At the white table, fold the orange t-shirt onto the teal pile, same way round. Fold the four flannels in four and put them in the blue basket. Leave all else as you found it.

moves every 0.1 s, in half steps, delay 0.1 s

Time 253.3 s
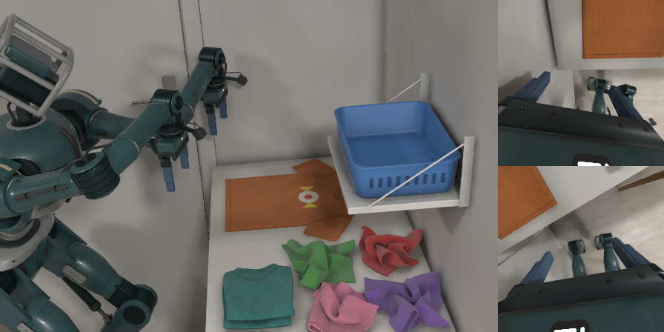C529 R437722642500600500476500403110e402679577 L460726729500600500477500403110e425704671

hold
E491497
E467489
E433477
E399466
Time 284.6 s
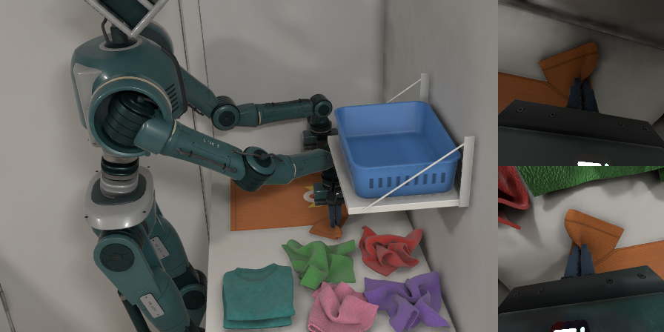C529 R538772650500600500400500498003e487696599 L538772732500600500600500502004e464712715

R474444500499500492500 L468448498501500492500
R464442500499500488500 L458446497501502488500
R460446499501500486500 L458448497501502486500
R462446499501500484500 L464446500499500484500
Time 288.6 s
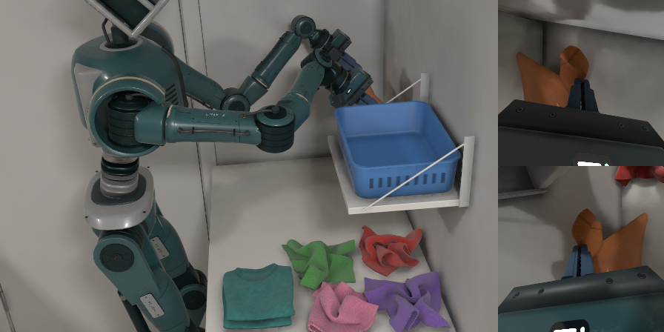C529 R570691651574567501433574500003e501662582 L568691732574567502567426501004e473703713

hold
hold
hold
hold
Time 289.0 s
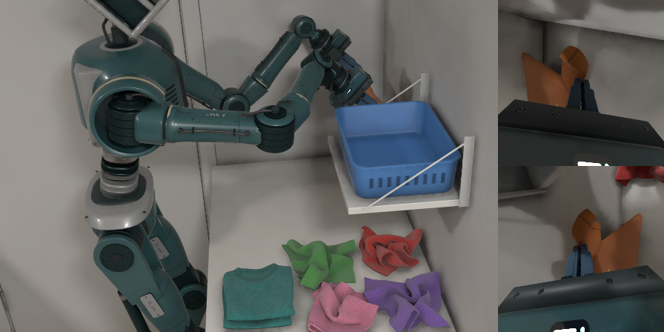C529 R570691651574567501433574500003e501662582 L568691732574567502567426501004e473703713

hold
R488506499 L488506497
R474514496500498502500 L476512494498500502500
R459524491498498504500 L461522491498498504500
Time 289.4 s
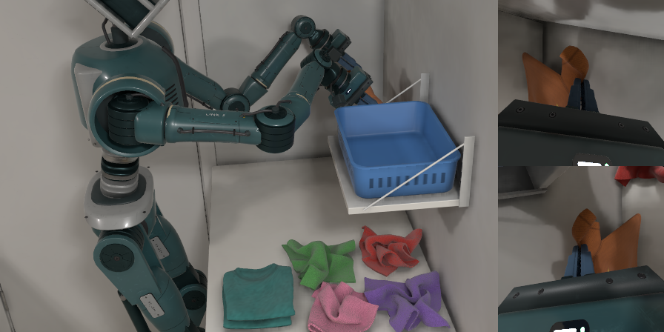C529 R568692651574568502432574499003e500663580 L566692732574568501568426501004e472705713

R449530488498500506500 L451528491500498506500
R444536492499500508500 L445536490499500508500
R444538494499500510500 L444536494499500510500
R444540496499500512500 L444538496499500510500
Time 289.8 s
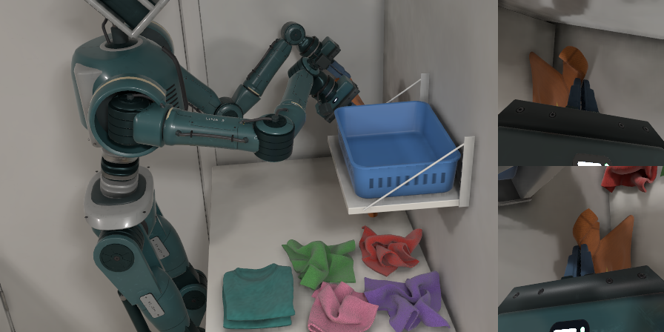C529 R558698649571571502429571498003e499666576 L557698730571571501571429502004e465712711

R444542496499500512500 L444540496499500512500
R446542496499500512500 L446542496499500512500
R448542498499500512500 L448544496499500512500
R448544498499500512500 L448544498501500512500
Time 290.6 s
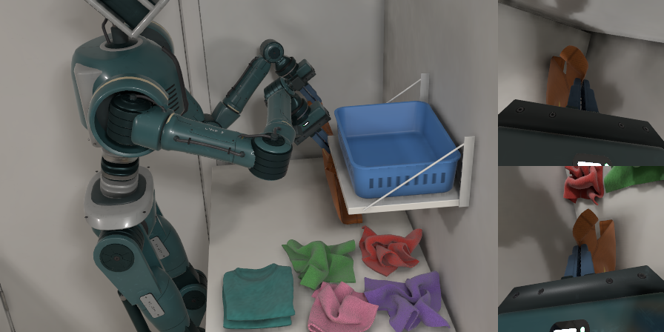C529 R535717648558582501418558498003e496675572 L533717729558582501582442502004e449723710

R450546499499500512500 L448546496499500512500
R450546499499500512500 L450546499499500514500
R448548498499500514500 L450548499499500514500
R450546499499500514500e486534499 L450546499501500514500
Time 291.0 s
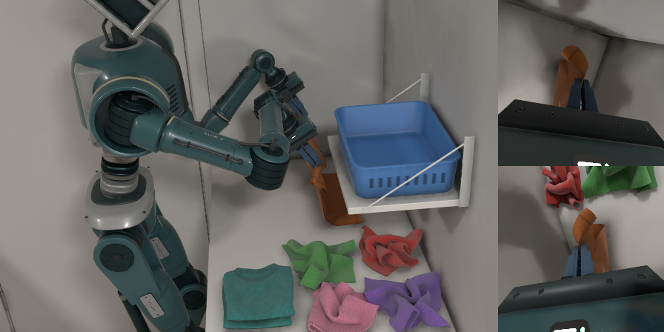C529 R524726647550586501414550498003e494681572 L523726728550586501586450503004e440726708

R450548499499500516500e486534499 L450548497501502514500
R452548499501500514500 L452548497499502514500
R452550499501500514500 L452548499499500514500
R450550499499500514500 L450548499499500516500
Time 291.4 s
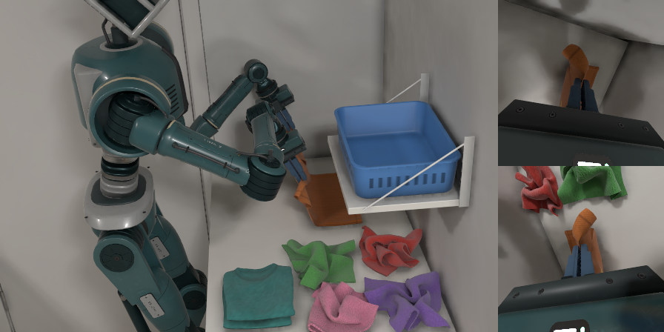C529 R515735647542591501409542498003e491687571 L514735728543590500590457502004e431729707

R450550499499500514500 L450550499501500516500
R452548499499500514500 L452550499501500514500
R452550499501500514500 L450550499499500514500
R452550499501500514500 L450548499499500514500
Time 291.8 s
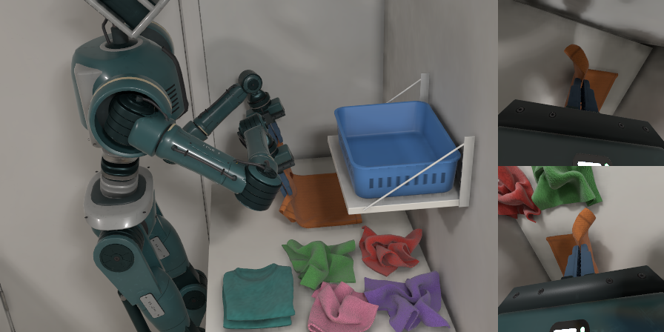C529 R504747647532595501405532498003e488693571 L502747727532595500595468502004e422730706

R452548499499500514500 L452548499499500514500
R450548499499500518500 L450548499501500516500e460500501
R448548498501500520500 L450546501501498518500e466500504
R450548499501500520500 L448546500501500520500
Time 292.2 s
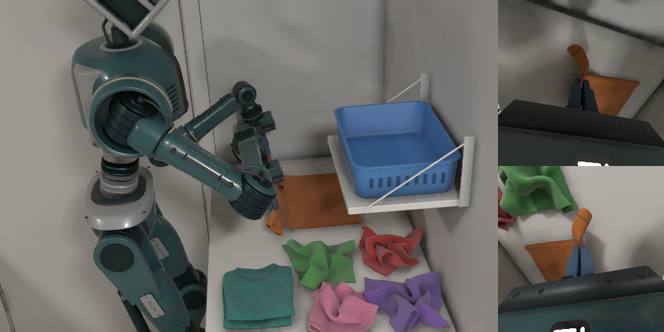C529 R495756646522598500403522498003e485698571 L493756727523597500597477502004e414731705

R450548499501500520500 L448548498499500522500
R448548498501500522500 L448548498499500522500
R450546499499500522500 L450546499501500520500
R460538499499500516500 L458538497501500516500
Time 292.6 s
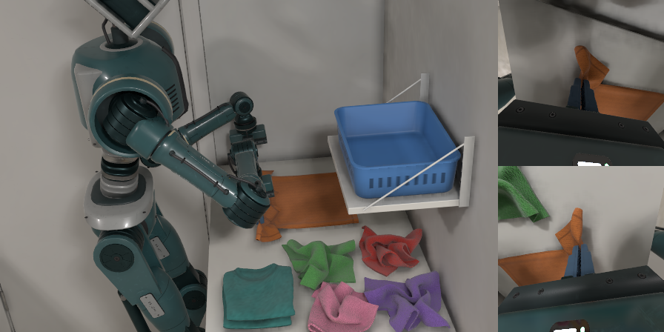C529 R484766646507600500400507498003e481703571 L483766727508600500600492503004e408731705

R470526500499500512500 L470526498499500512500
R484514499 L484514499499500508500
hold
hold
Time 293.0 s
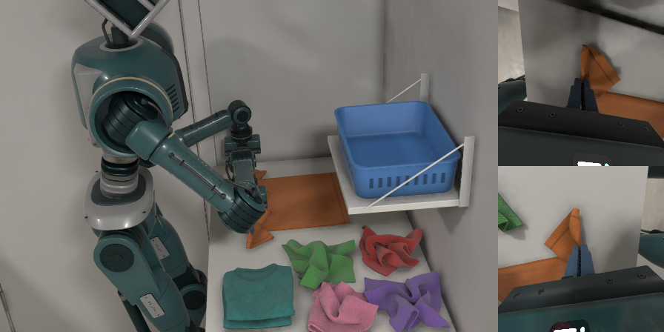C529 R479771646500600500400500498003e479705572 L477770727500600500600500503004e407730705

hold
hold
R498498500500500500531 L498498500500500500530
R496498498 L494498500
R496498498
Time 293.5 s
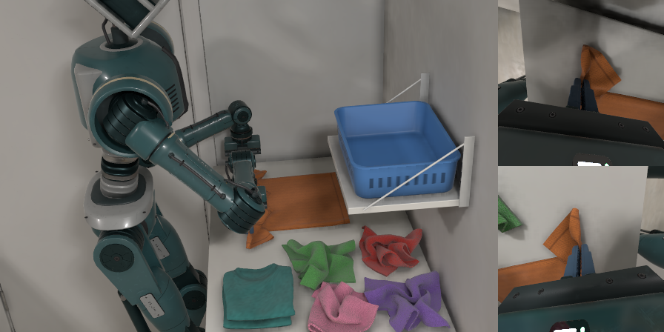C529 R479770646500600500400500498018e479705572 L477770727500600500600500503014e406730705

R498500500
hold
hold
hold
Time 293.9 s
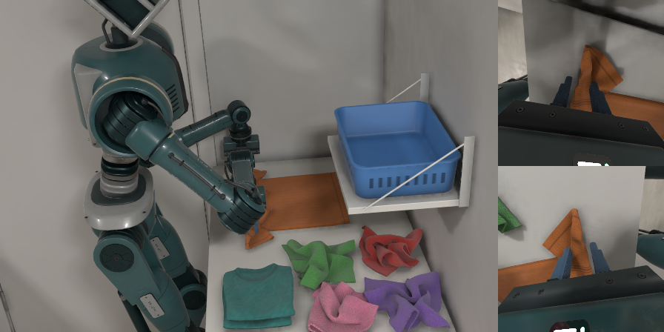C529 R478770646500600500400500498034e479705572 L476770727500600500600500503034e406730704

R492492499 L492492499
R484482499 L484482499
R480466499502500500500 L482468499500500496500
R484454499 L486458499500500494500
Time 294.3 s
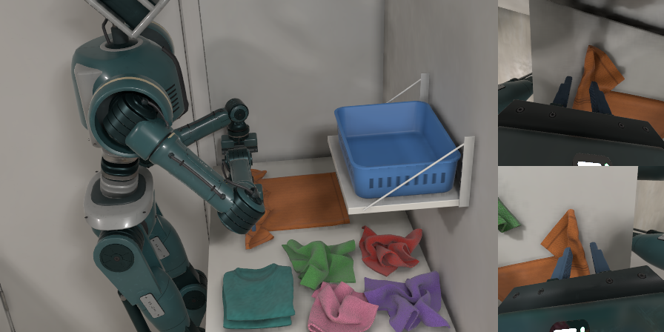C529 R476767645500600500400500498034e479704571 L474767726501600500600499502034e404730704

R494448494 L498450498501500490500
R507450488 L510450497499500488500
R519452483 L522452498499500486500
R525458482 L528456498501500488500
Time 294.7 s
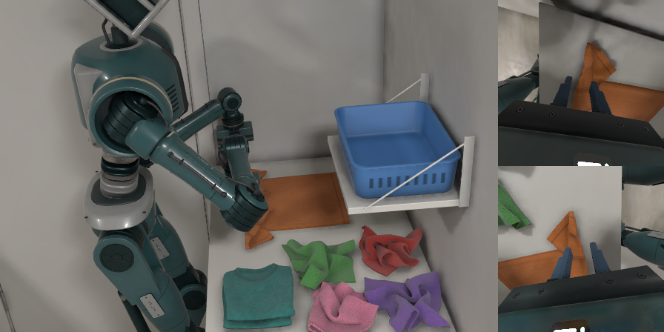C529 R477755643500600501400500498034e482701568 L476755726511599500599489502034e404730703

R525468484 L528466498501500492500
R519478487 L522478499500500494500
R511488493 L514490499
R504496498 Le501498508
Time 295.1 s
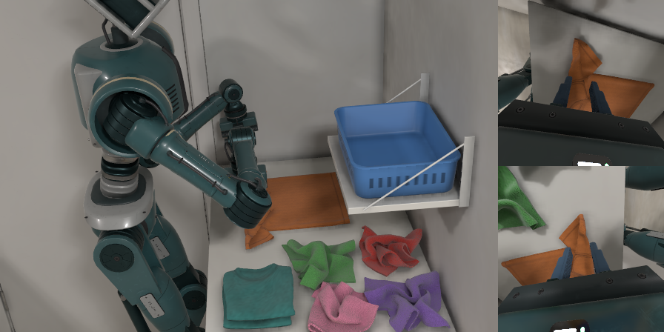C529 R481751641500600501400500498034e483697565 L480751726514599500599486502034e408731704

L500500500
hold
hold
hold
R518500503 L507500488500500500466
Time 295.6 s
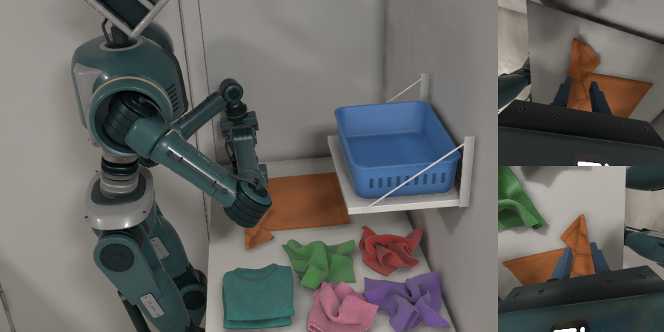C529 R481751641500600501400500498034e483697566 L480751726514599500599486502034e408730705

R536502508 L514502477
R557504514 L521504461
R571506519 L523506449
R581508522500500500500 L526510442
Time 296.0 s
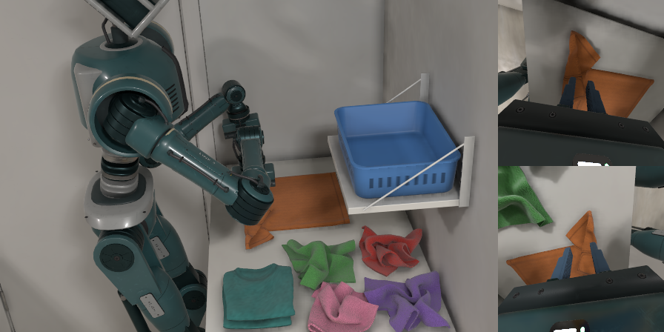C529 R491752643500600500400500498034e486695568 L484752718514599500599486502007e410731701

R581510524 L524512441
R576514527500500500500 L522516443e507500488
R576518529 L518518443500502500500e502500496
R576520529 L514520445e500500498
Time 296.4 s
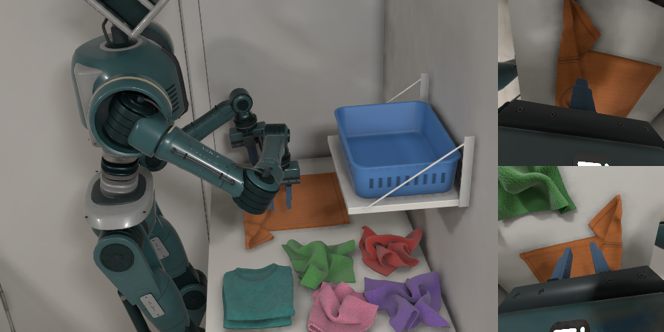C529 R507755649499600500400499498034e489693577 L488755706514599501599486502000e412731698

R574522529 L510522445e500500502
R570530533 L504526444500500506500e503500508
R566536535 L500530446499500510500e511500509
R562544534 L497534450499500514500e516500507
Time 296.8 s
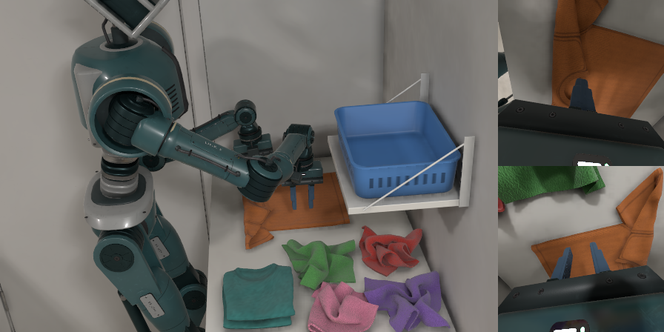C529 R522761656499600500400499498034e490692589 L490760695510599501599490502000e413731699

R554548532 L495538454499500516500e519502511
R540544527 L494534464499500514500e516500507
R527534520 L496526476499500510500
R513520511 L497514488
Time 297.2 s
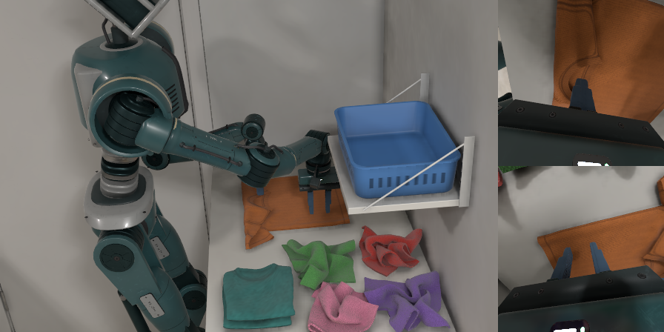C529 R531769661499600500400499498034e489692604 L489767688501600500600499502000e416731700

hold
hold
hold
R500504502 L508508499
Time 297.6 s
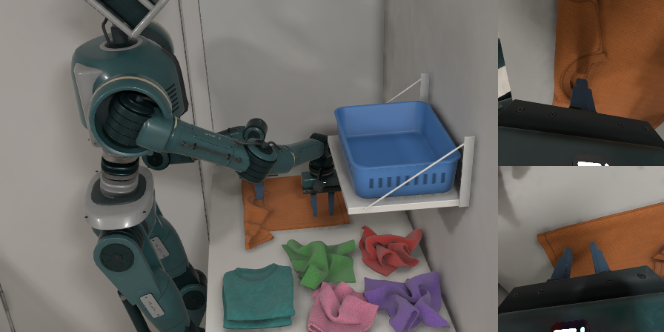C529 R532770662500600500400500498034e488693605 L489768687500600500600500502000e416731699

R500508502 L514516499
R500508502498500500500 L512514499
hold
hold
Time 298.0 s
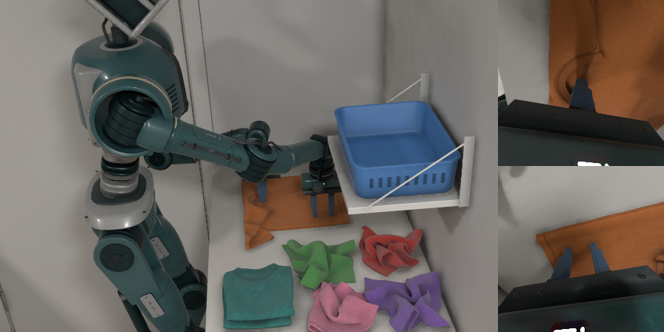C529 R532772662500600500400500498034e488693606 L491770686500600500600500502000e418730699

hold
L500500500
hold
R500502500
L500502500
R500504500
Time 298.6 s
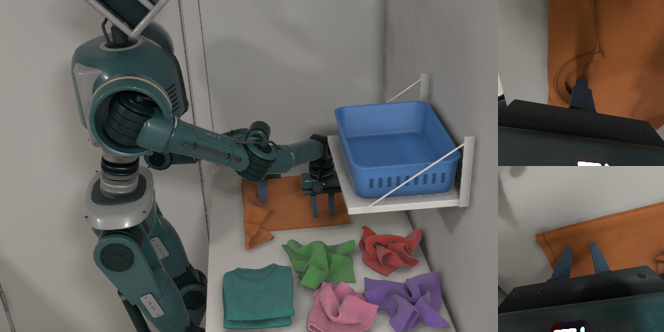C529 R532772662500600499400500498034e488693607 L491770686500600500600500502000e418730699

R500504500 L500504500
hold
R500504500 L500504500
R500504500
